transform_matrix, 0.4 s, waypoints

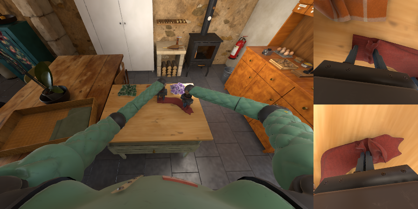R 795 -273 797, 0 1 -100, -82 -58 -1, 3. L 885 -47 797, 1 0 -100, 1 -100 0, 44. Base. Head 0 50. Camera 143 -5 1608, 64 0 -77, 0 -100 0
right matrix: 0.578 -0.816 0.001 0.795 -0.816 -0.578 0.008 -0.273 -0.006 -0.005 -1.000 0.797; gripper: 0.003
left matrix: 1.000 0.009 0.005 0.885 0.009 -1.000 -0.005 -0.047 0.005 0.005 -1.000 0.797; gripper: 0.044
base: 0.000 0.000 0.000
head: -0.002 0.872

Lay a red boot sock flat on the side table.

right matrix: 0.578 -0.816 0.000 0.794 -0.816 -0.578 0.010 -0.274 -0.008 -0.005 -1.000 0.795; gripper: 0.025
left matrix: 1.000 0.009 0.006 0.885 0.009 -1.000 -0.002 -0.046 0.006 0.002 -1.000 0.799
